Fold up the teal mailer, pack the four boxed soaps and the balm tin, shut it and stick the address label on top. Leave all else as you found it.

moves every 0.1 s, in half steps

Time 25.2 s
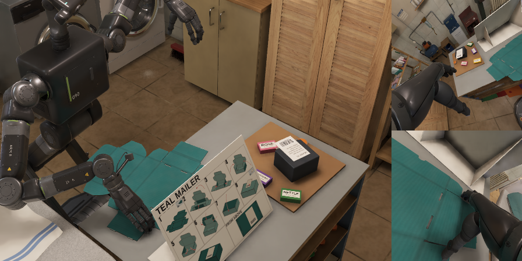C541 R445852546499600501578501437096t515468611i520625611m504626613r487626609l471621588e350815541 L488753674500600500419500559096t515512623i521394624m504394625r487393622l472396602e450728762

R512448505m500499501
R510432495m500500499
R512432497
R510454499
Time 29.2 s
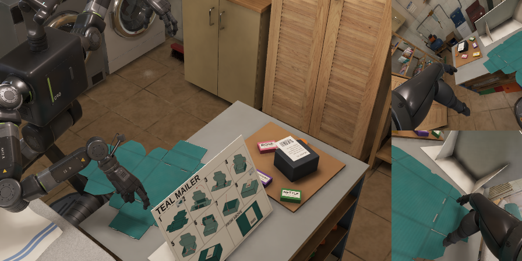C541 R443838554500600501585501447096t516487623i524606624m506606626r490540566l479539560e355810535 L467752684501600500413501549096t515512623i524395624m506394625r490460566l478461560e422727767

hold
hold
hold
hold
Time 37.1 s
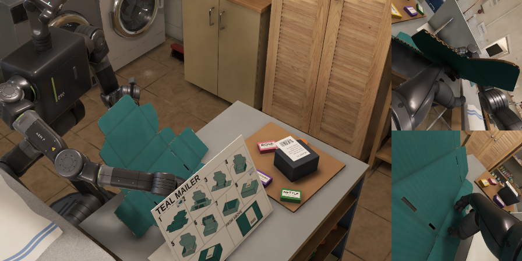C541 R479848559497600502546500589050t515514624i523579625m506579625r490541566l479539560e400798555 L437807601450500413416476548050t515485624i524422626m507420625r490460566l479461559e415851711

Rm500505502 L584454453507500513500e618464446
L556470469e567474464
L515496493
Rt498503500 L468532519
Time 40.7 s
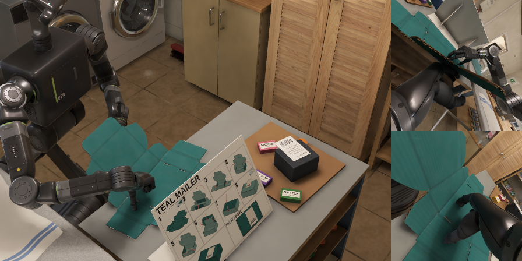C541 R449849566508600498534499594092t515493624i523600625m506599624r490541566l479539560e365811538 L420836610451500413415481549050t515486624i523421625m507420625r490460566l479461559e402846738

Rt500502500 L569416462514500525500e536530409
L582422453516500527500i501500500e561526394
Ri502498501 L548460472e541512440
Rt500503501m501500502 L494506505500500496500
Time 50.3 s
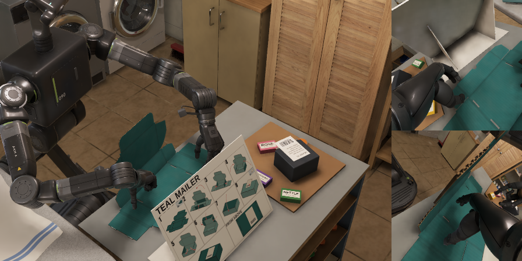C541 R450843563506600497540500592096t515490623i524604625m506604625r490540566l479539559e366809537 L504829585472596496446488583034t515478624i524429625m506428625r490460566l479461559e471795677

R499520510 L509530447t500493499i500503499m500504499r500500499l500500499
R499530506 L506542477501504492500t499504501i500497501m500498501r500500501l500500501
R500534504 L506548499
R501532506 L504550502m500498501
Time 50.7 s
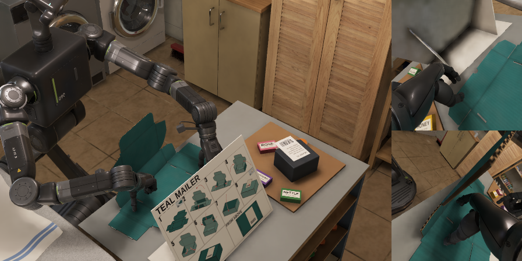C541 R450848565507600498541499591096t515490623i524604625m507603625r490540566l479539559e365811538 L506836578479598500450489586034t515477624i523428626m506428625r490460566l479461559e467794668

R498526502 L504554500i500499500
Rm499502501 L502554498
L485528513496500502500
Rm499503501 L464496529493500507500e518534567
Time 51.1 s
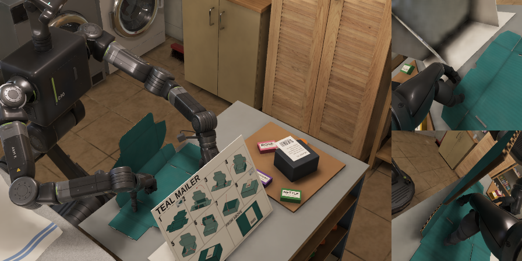C541 R451849565508600499542498591096t515489623i524604625m507603624r490540566l479539559e364811538 L505846578479598500450490586036t515479625i523428626m506428625r490460566l479461560e465799668

L453468542483504514500e524536588
Rm498504502 L452460546476508522500i500503499e518536589
Rt500501500e500500500 L450466550472516528500
Rm498505502 L448478553475522530500i500506499
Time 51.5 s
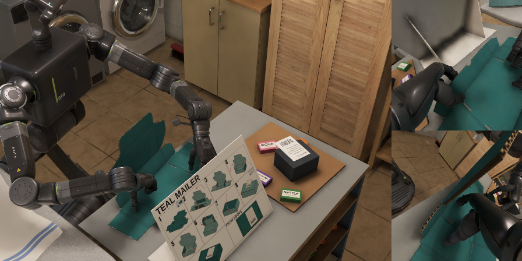C541 R451849565508600499541498591096t514489623i524604625m508603625r490540566l479539559e364811538 L495839586467594487454496589039t515479625i523423626m506428625r490460566l479461560e469806684

Rt501502500 L444498549484524527500i501507499
Rm497505501 L446514545496522522500i501508499
Rt502502500m496504501 L460518530503514514500i501509499
Rt503504501 L477514516507508507500i500509499
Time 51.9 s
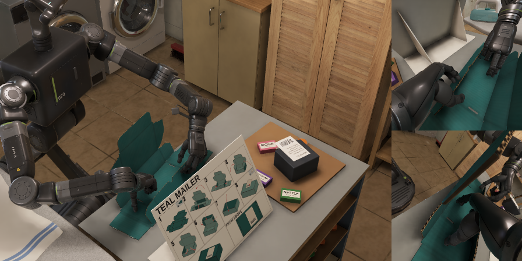C541 R450849565508600499541498591096t514490623i524604625m508605625r490540566l479539559e364811538 L485840594452587486467497594038t515479625i524427625m506426626r490460566l479461560e467812693

Rm496503501 L491510507506502503500
Rm496503501
Rt504504501 L498508502504502502500i499504499m500503499
Rm495503501 Lm500504499
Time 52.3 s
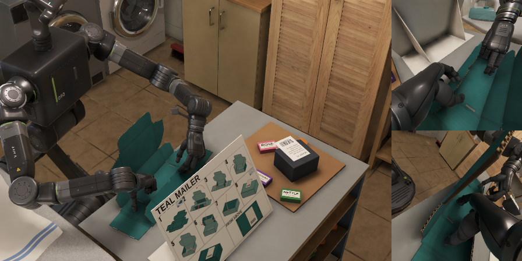C541 R450849565508600499541498591096t514490623i524604625m507605625r490540566l479539559e364811538 L484840595451586488468495594037t515479625i524429625m506425626r490460566l479461560e467812693

hold
Rt505503501m495502501 Lm501505500
Li499503500
Lm501505499
Rt505504501m496500501 Lm500506499
Li499502500
hold
Rt506504501m497499502 Li500501500m500506499
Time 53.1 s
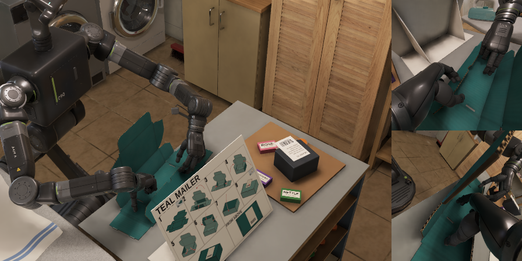C541 R451849565508600499540498592096t514490622i524604625m505606625r490540566l479539559e365811538 L484840595451586488468495595036t515479625i523430625m507426626r490460566l479461560e467812692

Rm498499502
Rm498498502
Li500500499m500507499
Li500499500
Rt506504501m498497501 Lm499507498
Li500499500
Li500499500m499508498
Rm498496502 L498508504
L500506502
Rm499496502 L519496490498500498500
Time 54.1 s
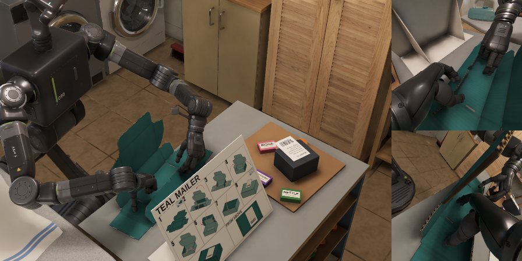C541 R451849565508600499540498591096t515489622i524604625m506606625r490540566l479539559e365811538 L484840595451586489469495595037t515479625i523428625m506427625r490460566l479461560e467812692

Rt506504501m499495502 L540482476490498497500m500508499
L555466467488496501500m500506499
L553460465492492505500m500502500
Rt506504501 L538468475m500496501
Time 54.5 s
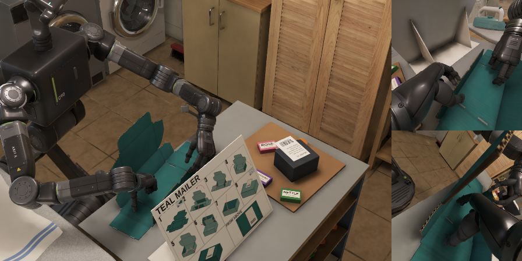C541 R451849565508600499541498591096t515489622i524604625m506606625r490540566l479539559e365811538 L493834588450585481466500594033t515479625i523427625m506434624r490460566l479461560e468808685

Rm499495502 L515486489500496502500m500494501
Lm500495501
Rm499494502
Lm500499500
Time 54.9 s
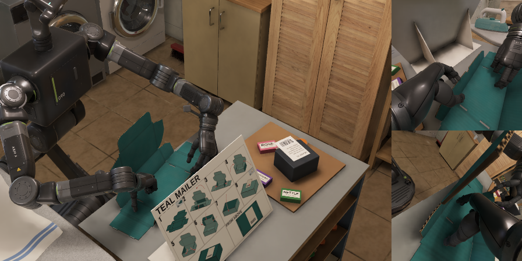C541 R451849565508600499541498591096t515489622i524604625m506606625r490540566l479539559e365811538 L494833588450585481465500594036t515479625i523428625m506428625r490460566l479461560e469806683

hold
hold
Rm498493502 L502498502
Rm498493503
L502498502
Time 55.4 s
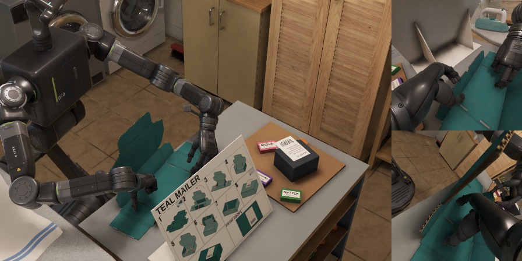C541 R451849565509600499541497591096t516489622i524604625m506605625r490540566l479539559e365811538 L494833588450585481465500594036t515479625i523428625m506428625r490460566l479461560e469806683

hold
Rm499493502
hold
hold
Rt504504501
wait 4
Rm499493502
Rt503505501
hold
hold
Rm499492501
hold
hold
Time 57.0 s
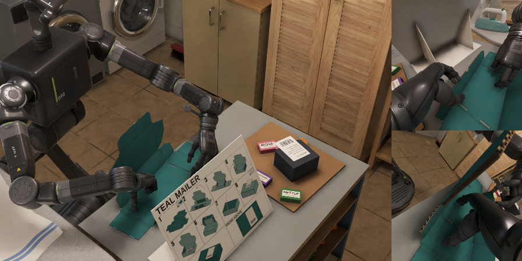C541 R451849565508600499541498591096t516489622i524604625m506605625r490540566l479539559e365811538 L495833588450585481465500594036t515479625i523428625m506428625r490460566l479461560e469806683

Rt503505501
Rm499492502
hold
Rt502505501
Rm499491503
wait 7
Rm499490502
Rt502505501
hold
hold
hold
Rt501505501
hold
hold
hold
hold
hold
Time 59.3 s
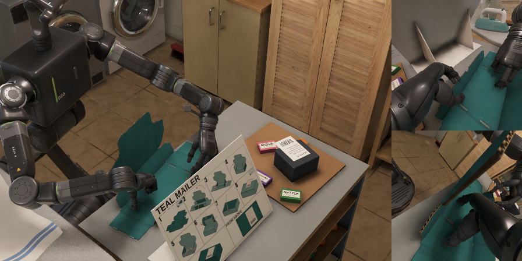C541 R451849565508600499541498591096t515489622i524604625m506605625r490540566l479539559e364811538 L494833588450585481465500594036t515479625i523428625m506428625r490460566l479461560e469806683

Rm499490502
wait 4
L504498504500496500500
L524488522498476504500
L548476540495454508500
L564476545493446511500
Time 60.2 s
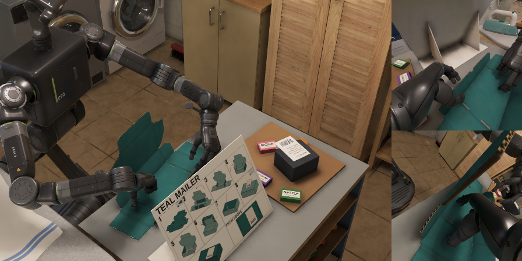C541 R451849565508600499541498591096t515489622i524604625m506605625r490540566l479539559e365811538 L499831591452583473451500587036t515479625i523428625m506428625r490460566l479461560e469807689

Rm500489502 L569484532495454508500
L577498507495470508500
L577510489495484506500
L549532484496494504500
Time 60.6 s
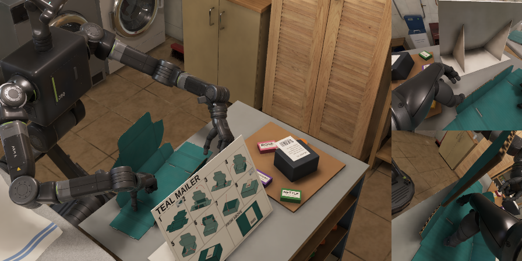C541 R451849565508600499541498591096t515489622i524604625m506604625r490540566l479539559e364811538 L514829594455579458432500574036t515479625i523428625m506428625r490460566l479461560e470806691

L515544491496498502500
L494556497498500502500
Rm499490503 L488552501496500504500
Rt500505501 L473532508495498506500e491530531
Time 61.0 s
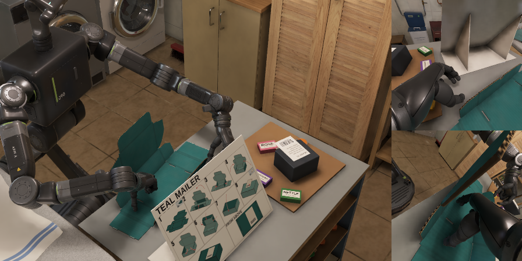C541 R451849565508600499541498591096t515489622i524604625m506604625r490540566l479539559e364811538 L515839593453577456432500573036t515479625i523428625m506428625r490460566l479461560e468809688

L456512522491494509500
Rm499491502 L444500527489490511500
L440502523489486513500
L440504507491480511500
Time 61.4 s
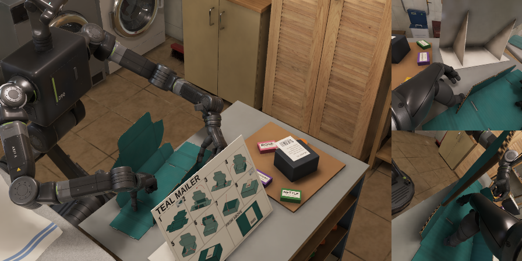C541 R451849565508600499541497591096t515489622i524604625m506604626r490540566l479539559e364811538 L505840597451571448427500569035t514478624i523428625m506428625r490460566l479461560e465817701

L443502489493476507500t501501500
R496524496 L449500466494476505500t502502500
L458498455496480502500
L475498464498486500500t503502500
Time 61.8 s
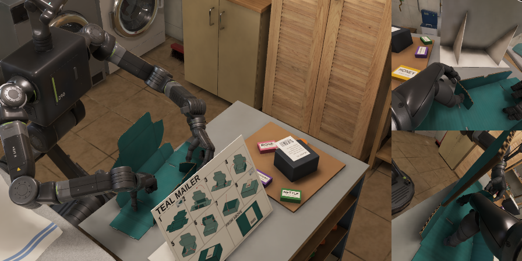C541 R451849565508600499541497591096t515489622i524604625m506604626r490540566l479539559e364811538 L495840592458567438417500556036t514479624i523428625m506428625r490460566l479461560e461823704

hold
hold
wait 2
Rt501504501
Rm500492501 L500502498t500499500
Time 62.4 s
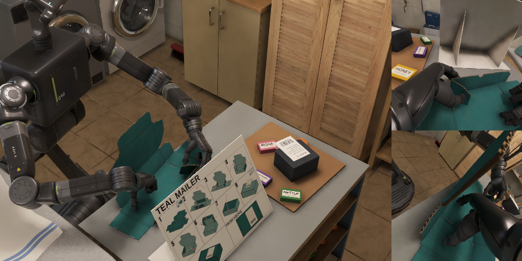C541 R451849565508600499541497591096t515489622i524604625m506604626r490540566l479539559e364811538 L494840590460567437416500554037t516480624i523428625m506428625r490460566l479461560e460824703

L500502496
hold
Rm500492502
hold
hold
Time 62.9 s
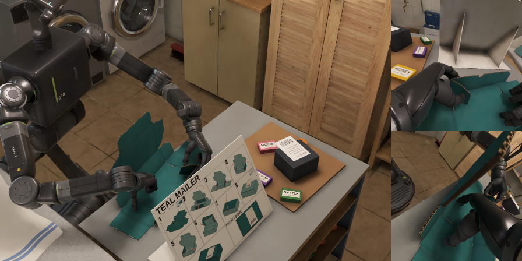C541 R451849565508600499541498591096t515489622i524604625m506604625r490540566l479539559e365811538 L494840590460567437416500554036t516479624i523428625m506428625r490460566l479461560e460824703

L500502498t499500500i500503500m500503500
L496502496i500509500m500508500
L494502495t499501500i500512500m500511500
L492502495t500499500i500500499m500502500
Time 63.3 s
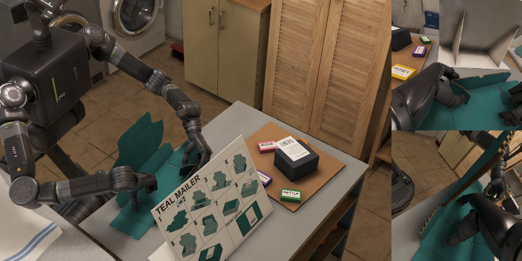C541 R451849565508600499541498591096t515489622i524604625m506604625r490540566l479539559e365811538 L494840589460567437416500554030t514480624i524435626m506436625r490460566l479461560e460825703

L492502495t502486498i499500499m500500499r500500499l500500499
L492502497t503474494i499504498m500504497r500500497l501500497
Rt501504501m500492503 L496502496t503472491i499513496m500510495
Lt502484494i499514496m500511495r500500497l501499497
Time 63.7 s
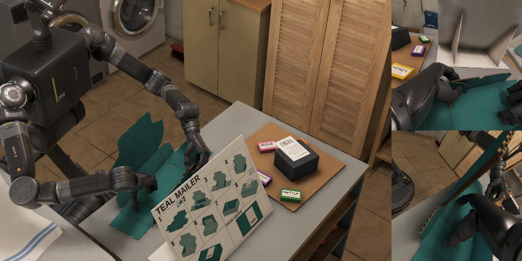C541 R451849565508600499541498591096t515489622i524604625m507604625r490540566l479539559e365811538 L492841589460567437416500554003t517457619i523439623m506439622r490460563l479461557e459825703

Lt500493498i499513497m499512496r500500497l501500497
Lt500494499m499511497r500500497l500500498
Lt500491497i498510496r500500497l500500498
Rm499493502 L498500500t501486495i498512496m500512495r500500497l500500498
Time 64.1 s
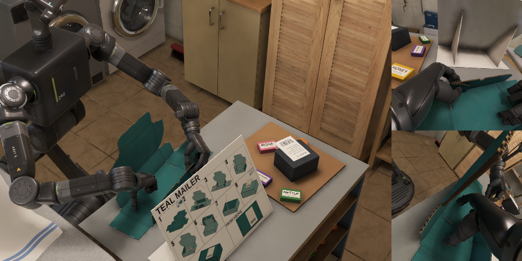C541 R451849565509600499541497591096t515489622i524604625m507604626r490540566l479539559e364811538 L492841589460567437416501554002t516460621i523443623m506442623r490460560l479461554e459825703

Lm500513495l500499498
Lr500499498l500499498
Lt501484494i498512495m499513494
Lt501487496i498509497m499510496
L500500498t500495498i499503499m500504498
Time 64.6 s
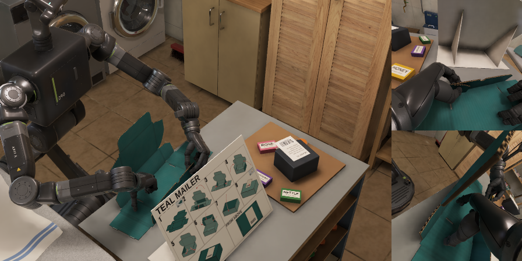C541 R451849565508600499541497591096t515489622i524604625m506604626r490540566l479539559e364811538 L492841589460567437416501554002t515461622i523444624m506443624r491459557l479460552e459825703

Rm499493501 L502500498t500500499i500499500m500499500r500501501l500500501
L504500496t500501500i501499500
L504498498t500502500i500498500m500498500
L504498498t500502500i500498500m500498500
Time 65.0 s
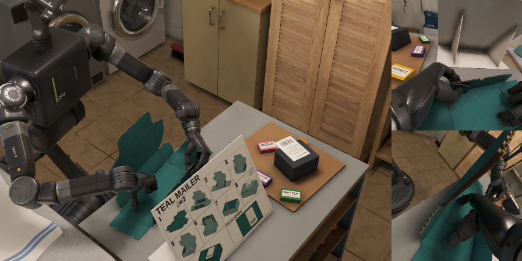C541 R451849565508600499541498591096t515489622i524604625m506604625r490540566l479539559e365811538 L493841589460567437416500554008t515463622i523441625m506440624r491460558l478460553e460825702

L506498499t500506501i500495500m500494500r500500501
Rt502504501 L511498507t500514502i500488500m500487500r500500502l500501503
L516496519t500517502i500487500r499499505l500501504
Rm500493502 L518498527t500515501m500494500r499500505l500501502
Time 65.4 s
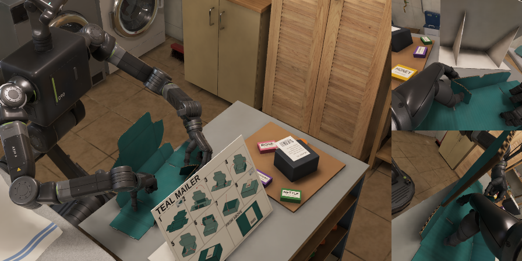C541 R451849565508600499541498591096t515489622i524604625m506604625r490540566l479539559e365811538 L495840591460567437416500554036t515478624i523428625m506428624r490460562l478461556e460824703

L518498527t500505501i501498501m500499501r500500502l500500502
L518500525500496500500t500499501m500500501r500500502
L520498524500494500500t500497500r500500502l501500502
L520500524500494500500t500497500i500501500
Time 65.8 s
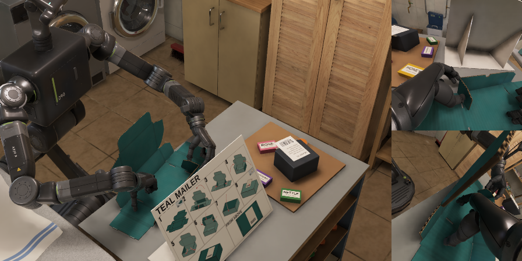C541 R451849565508600499541498591096t515489622i524604625m506604625r490540566l479539559e365811538 L499840596462567436414500552037t515480624i524427626m507428625r490460565l479461558e460824708

Rm499494503 L520498526500496502500r500500502l500500502
L511506555495506506500l500500502
L498512589487518511500
L492518613481524514500
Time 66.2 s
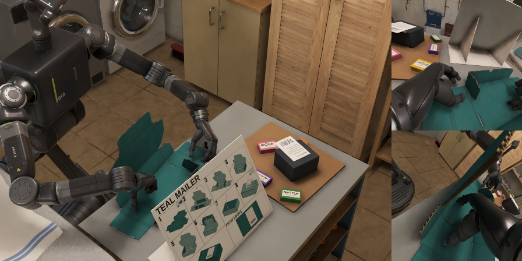C541 R451849565508600499541498591096t515490623i524604625m506605626r490540566l479539559e365811538 L499841609455561435418499557036t515478624i524428626m507428625r490460566l478461560e459824716

L486514614479526514500
L464510599485524511500
L437504584492520505500
L416504574498518502500
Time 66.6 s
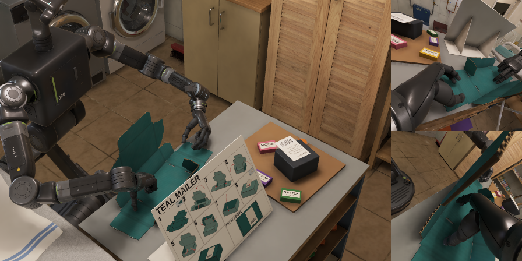C541 R451849565508600499541497591096t515490623i524604625m506604626r490540566l479539559e364811538 L490843628443553438427501568036t515478624i524428626m507428625r490460567l478461560e452825733

Rm500494501 L410504570500516502500e459486586
L404516554500512502500e455486578
L403528535
Rt503504501 L409526488
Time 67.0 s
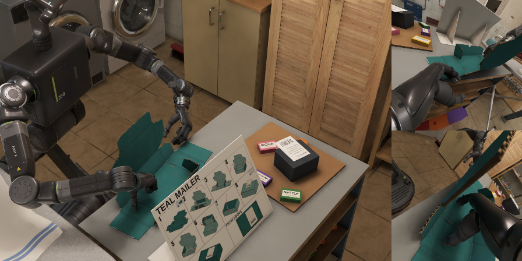C541 R451849565508600499541498591096t515490622i524604625m506604625r490540566l479539559e365811538 L471846638439553441431500572036t515478624i524428626m507428625r490460567l478461560e443823748

L429512448
L472496430500500500500
Rm500494502 L517486438502496500500
L544482448502494500500
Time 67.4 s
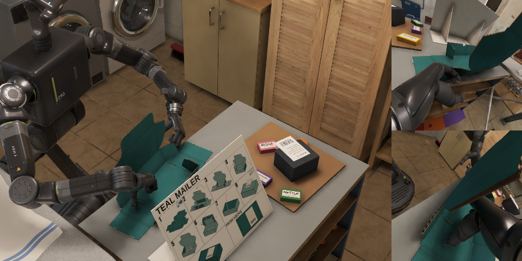C541 R451849565508600499541498591096t515490622i524604625m506604625r490540566l479539559e365811538 L467845626439553440430500571036t515478624i524428626m507428625r490460567l478461560e444826743

L544484448500490500500
L529490443500484500500
L509496437500478500500
L486500435500474500500i500497500
